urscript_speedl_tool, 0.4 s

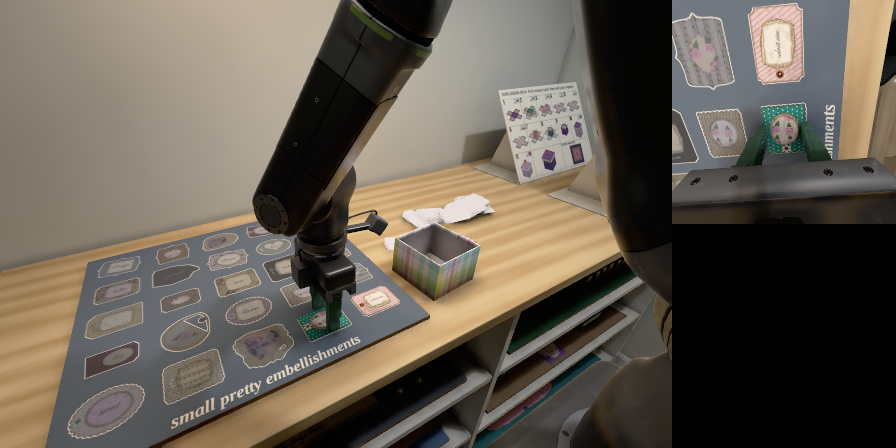R -22 378 382, 0 100 0, 47 0 -88, 43. Base. Camera 403, -1 49 87, 100 1 0

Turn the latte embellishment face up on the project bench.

speedl(in_tool([0.079, -0.028, -0.174, -0.02, 0.08, -0.53]), a=5)
rq_move(118)
set_base([0.000, 0.000, 0.000])
